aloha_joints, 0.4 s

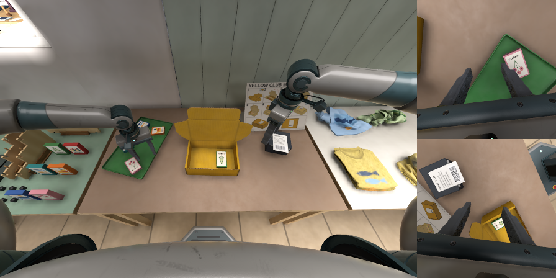R joints 91 52 -93 122 89 -87 21, 509 -254 1071, 0 0 -100, -75 67 0, 72. L joints 89 54 -117 116 76 -65 90, 507 312 917, 0 0 -100, -43 90 0, 68. Torso joints 831. Base. Head 0 53. Camera 130 0 1548, 60 0 -80, 0 -100 0
[1.545, 0.950, -2.036, 2.020, 1.325, -1.142, 1.567, 0.53, 1.581, 0.913, -1.629, 2.129, 1.549, -1.524, 0.375, 0.56, 0.831, 0.000, 0.000, 0.000, 0.002, 0.921]

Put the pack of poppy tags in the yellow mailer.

[1.499, 1.102, -2.077, 1.931, 1.309, -1.057, 1.650, 0.53, 1.582, 0.912, -1.628, 2.126, 1.551, -1.525, 0.373, 0.56, 0.830, 0.000, 0.000, 0.000, 0.003, 0.921]
